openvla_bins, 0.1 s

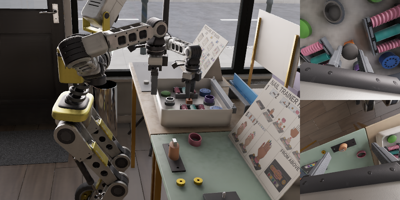R 14 -55 1264, -4 91 41, 0 -42 91, 110. L 191 -30 1674, -3 91 42, 51 -34 79, 41. Base. Camera 740, 4 -91 -42

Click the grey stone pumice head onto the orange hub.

128 128 128 128 128 128 255 128 130 129 128 128 128 76 128 128 128
